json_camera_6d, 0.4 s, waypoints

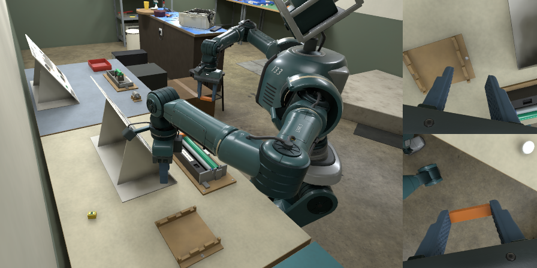R 23 -165 1235, -7 87 48, -95 -21 25, 53. L -98 103 754, -5 85 53, -3 -53 85, 44. Base. Camera 657, 5 -85 -53
{"right": {"position": [0.023, -0.165, 1.235], "rotation": [-0.318, 0.442, -0.839, -0.946, -0.209, 0.249], "gripper": 0.053}, "left": {"position": [-0.098, 0.103, 0.754], "rotation": [-0.998, -0.031, -0.052, -0.027, -0.534, 0.845], "gripper": 0.044}, "base": [0.000, 0.000, 0.000]}

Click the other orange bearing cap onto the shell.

{"right": {"position": [0.032, -0.073, 1.113], "rotation": [0.056, 0.410, -0.910, -0.998, -0.012, -0.067], "gripper": 0.043}, "left": {"position": [-0.098, 0.103, 0.754], "rotation": [-0.998, -0.031, -0.052, -0.027, -0.535, 0.845], "gripper": 0.044}, "base": [0.000, 0.000, 0.000]}
